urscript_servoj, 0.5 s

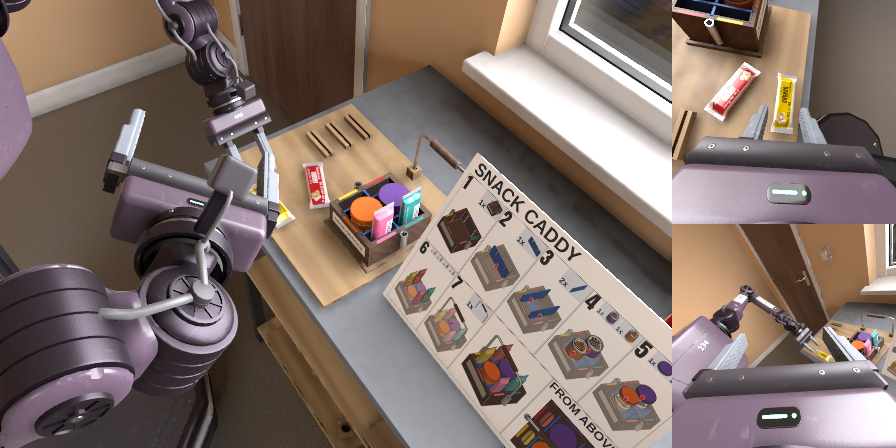R joints 79 47 -54 90 -63 60 -99, 477 -50 507, -31 94 -17, 88 21 -43, 110. L joints 56 99 -106 123 -8 1 -119, 363 310 76, 49 -42 -76, -62 -79 3, 45. Torso joints 735. Base. Camera 689 -401 894, -15 60 -79, 97 24 0
servoj([1.3830, 0.8218, -0.9468, 1.5709, -1.0914, 1.0545, -1.7195]) # right
rq_move(0) # right
servoj([0.9715, 1.7252, -1.8415, 2.1383, -0.1359, 0.0115, -2.0813]) # left
rq_move(151) # left
set_torso([0.735])
set_base([0.000, 0.000, 0.0000])

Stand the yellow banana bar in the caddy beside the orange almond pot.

servoj([0.9559, 1.7195, -1.8514, 2.1334, -0.1164, 0.0064, -2.1455]) # left
